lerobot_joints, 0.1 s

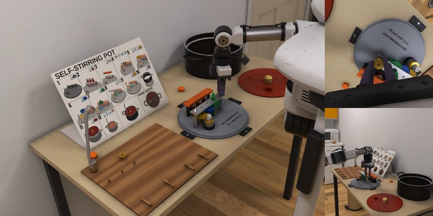R joints 74 108 -84 118 109 -86 -12, 652 -91 102, 1 0 -100, -83 56 0, 23. Torso joints 539. Base. Camera -193 831 835, 67 -50 -54, -63 -78 -6
{"j1.pos": 73.9, "j2.pos": 108.3, "j3.pos": -84.3, "j4.pos": 117.6, "j5.pos": 108.8, "j6.pos": -86.0, "j7.pos": -11.7, "grip.pos": 21, "t1.pos": 539.2, "forward.pos": 0.0, "left.pos": 0.0, "turn_left.pos": 0.0}

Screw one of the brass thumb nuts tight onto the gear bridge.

{"j1.pos": 73.9, "j2.pos": 108.2, "j3.pos": -84.2, "j4.pos": 117.5, "j5.pos": 108.9, "j6.pos": -86.3, "j7.pos": 17.7, "grip.pos": 13, "t1.pos": 540.0, "forward.pos": 0.0, "left.pos": -0.1, "turn_left.pos": 0.0}
